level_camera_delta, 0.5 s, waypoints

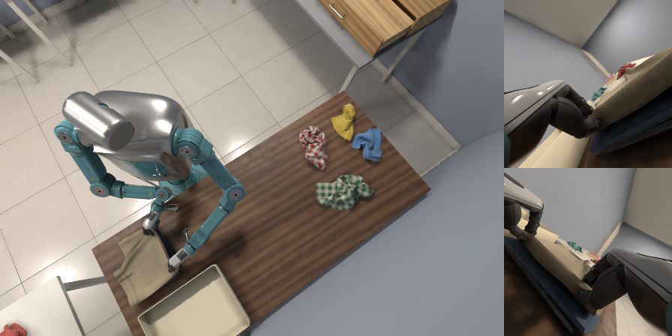R -501 1417 85, -18 82 -54, -49 -55 -68, 2, tips 12 29 124, 21 45 124, 4 46 125. L -389 1418 -77, -44 75 -50, 50 67 55, 1, tips 20 -31 124, 21 -48 125, 4 -46 125. Base. Camera 1487, 0 96 29, 100 0 0

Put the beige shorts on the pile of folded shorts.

R504502502501500499498t507538483i496479487m502489493 L502502502500500500499t501461481i496526485m501511493 B500500500
